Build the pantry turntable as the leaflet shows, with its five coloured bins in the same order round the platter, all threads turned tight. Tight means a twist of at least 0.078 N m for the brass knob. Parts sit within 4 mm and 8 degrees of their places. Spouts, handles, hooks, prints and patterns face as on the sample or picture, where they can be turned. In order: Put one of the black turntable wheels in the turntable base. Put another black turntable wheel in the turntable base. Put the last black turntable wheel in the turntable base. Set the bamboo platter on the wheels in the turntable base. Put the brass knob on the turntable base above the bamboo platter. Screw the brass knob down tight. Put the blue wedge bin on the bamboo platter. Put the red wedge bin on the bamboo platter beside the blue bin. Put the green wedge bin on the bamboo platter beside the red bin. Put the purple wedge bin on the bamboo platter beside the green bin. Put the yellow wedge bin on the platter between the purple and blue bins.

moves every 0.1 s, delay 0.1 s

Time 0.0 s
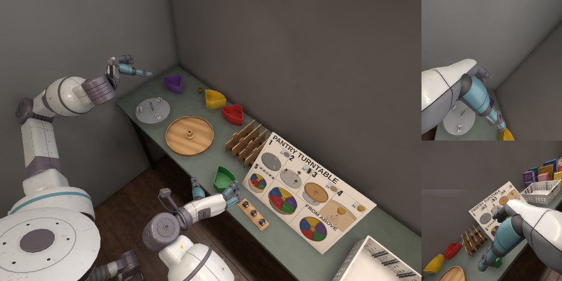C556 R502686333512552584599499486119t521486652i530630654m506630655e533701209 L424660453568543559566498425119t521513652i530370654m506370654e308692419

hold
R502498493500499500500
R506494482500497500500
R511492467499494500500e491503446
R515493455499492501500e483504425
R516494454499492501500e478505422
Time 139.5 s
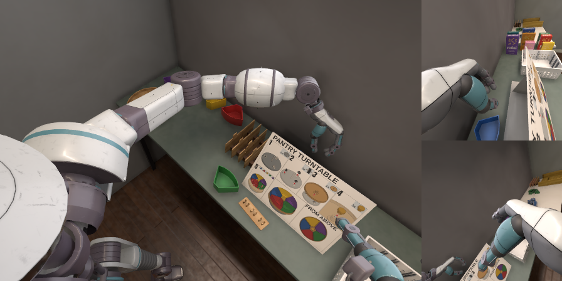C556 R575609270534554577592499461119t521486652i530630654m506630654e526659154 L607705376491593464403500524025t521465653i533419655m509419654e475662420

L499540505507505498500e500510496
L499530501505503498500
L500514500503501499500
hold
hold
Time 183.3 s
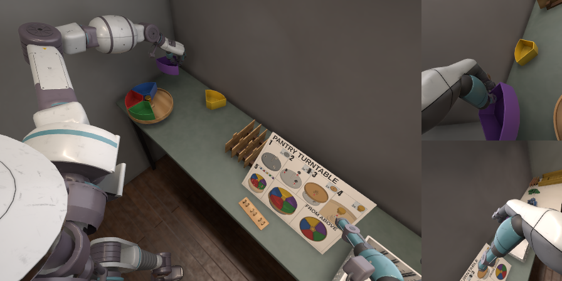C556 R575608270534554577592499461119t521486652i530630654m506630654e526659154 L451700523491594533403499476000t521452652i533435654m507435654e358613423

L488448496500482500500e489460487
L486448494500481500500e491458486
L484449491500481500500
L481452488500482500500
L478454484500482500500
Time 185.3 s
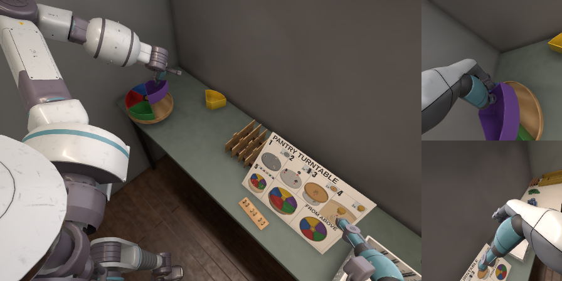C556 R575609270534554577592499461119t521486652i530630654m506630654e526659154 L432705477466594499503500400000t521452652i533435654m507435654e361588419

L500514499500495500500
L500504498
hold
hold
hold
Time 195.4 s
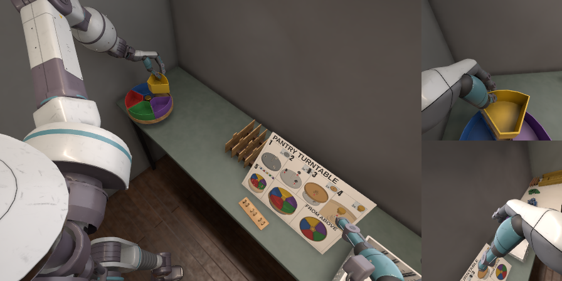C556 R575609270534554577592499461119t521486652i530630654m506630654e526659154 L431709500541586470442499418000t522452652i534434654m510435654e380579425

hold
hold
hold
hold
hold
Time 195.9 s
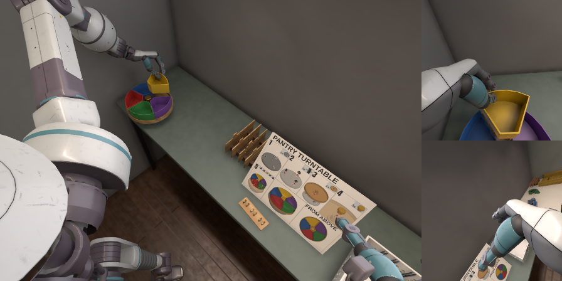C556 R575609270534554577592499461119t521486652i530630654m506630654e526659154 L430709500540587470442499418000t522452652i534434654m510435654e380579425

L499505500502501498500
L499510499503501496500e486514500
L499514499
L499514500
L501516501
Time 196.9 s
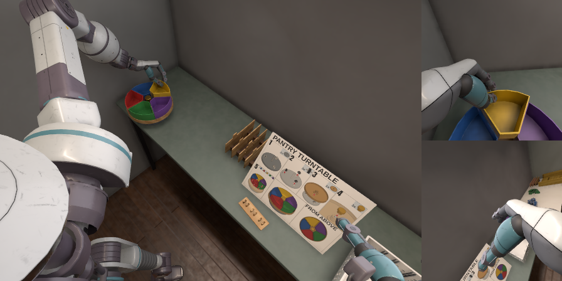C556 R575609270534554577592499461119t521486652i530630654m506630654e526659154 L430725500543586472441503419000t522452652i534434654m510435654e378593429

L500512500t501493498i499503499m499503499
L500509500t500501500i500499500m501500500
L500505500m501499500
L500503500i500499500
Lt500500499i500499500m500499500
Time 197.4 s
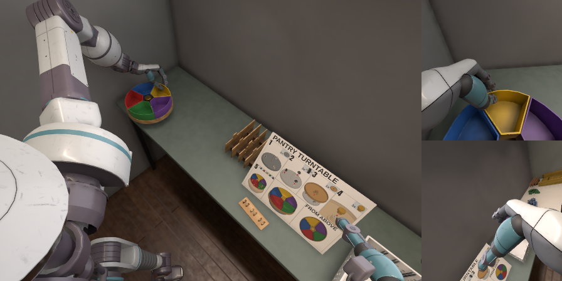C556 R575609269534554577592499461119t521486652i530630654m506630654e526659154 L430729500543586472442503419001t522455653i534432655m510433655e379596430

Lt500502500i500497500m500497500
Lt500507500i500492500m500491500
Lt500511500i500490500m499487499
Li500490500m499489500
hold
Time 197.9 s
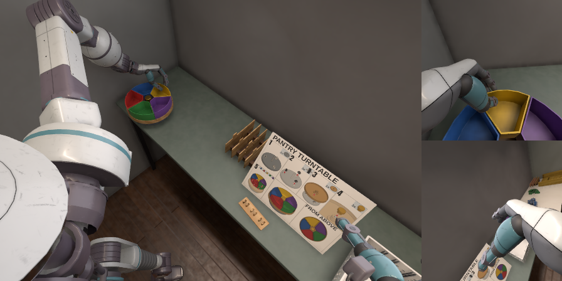C556 R575609269534554577592499461119t521486652i530630654m506630654e526659154 L430729500543586472442503419022t522464653i534422654m509421654e379596430

Lt499501500
L500499500
L500493500
L500485499t500500501
L500475499
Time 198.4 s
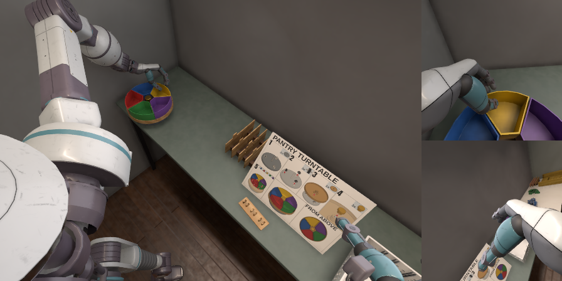C556 R575609270534554577592499461119t521486652i530630654m506630654e526659154 L430726500543586472442503419026t521465653i534419654m509419654e379593429

L500467500
L500460500
L500456500t500501500i500498500m500498500
L500456500t500505500i500495500m500495500e495469486
L500459500t500508500i500492500m500492500e496473486
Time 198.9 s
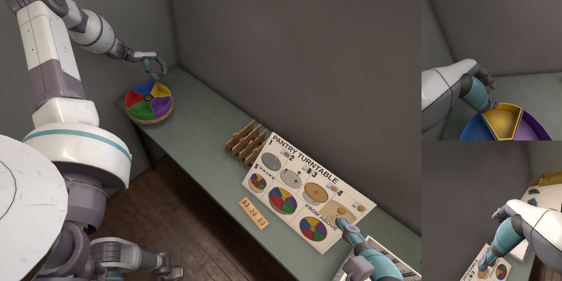C556 R575609269534554577592499461119t521486652i530630654m506630654e526659154 L431705500543586473442503419029t521467654i534417654m509417655e376577423

L499468500t500510500i500490500m500490500e499479490
L499479501t500511500i500489500m500489500e503486494
L501489501500500499500t500511500i500489500m500489500e501493497
Lt500512500i500489500m500489500
Lt500510500i500490500m500491500
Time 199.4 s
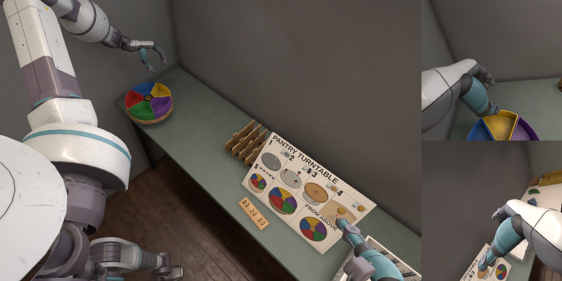C556 R575609269534554577592499461119t521486652i530630654m506630654e526659154 L431694500543586473442504419062t521483654i534400654m509400655e377570419

Li500494500m500494500
hold
hold
hold
hold
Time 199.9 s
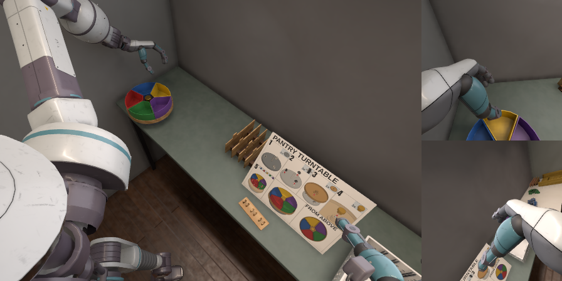C556 R575609269534554577592499461119t521486652i530630654m506630654e526659154 L430694500543586473442504419074t521489654i534395654m509395655e377571419

hold
hold
hold
hold
hold
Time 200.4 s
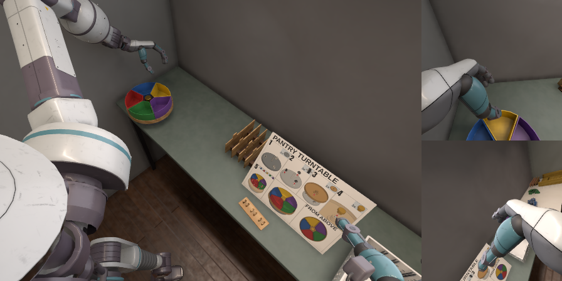C556 R575609269534554577592499461119t521486652i530630654m506630654e526659154 L430695500543586473442504419074t521489654i534395654m509395655e377571419

done
